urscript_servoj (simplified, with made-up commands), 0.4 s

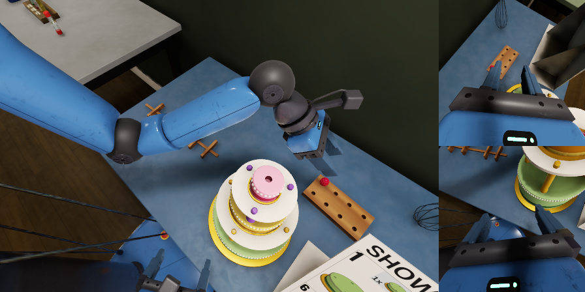R joints 2 -51 137 41 -63 113, 227 -90 154, 42 57 -71, 81 -59 0, 94. L joints -20 17 103 21 -78 156, 595 -56 269, 48 -55 -68, -75 -66 1, 43. Torso joints 768. Base. Camera 302 -142 669, 20 47 -86, 91 -42 -2
right: servoj([0.0278, -0.8964, 2.3958, 0.7086, -1.1032, 1.9772])
right: rq_move(0)
left: servoj([-0.3476, 0.2987, 1.8062, 0.3728, -1.3680, 2.7142])
left: rq_move(137)
set_torso([0.768])
set_base([0.000, 0.000, 0.0000])

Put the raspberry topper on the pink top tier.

right: servoj([0.0287, -0.8959, 2.3955, 0.7092, -1.1041, 1.9764])
left: servoj([-0.3376, 0.3494, 1.4394, 0.3646, -1.0398, 2.6521])
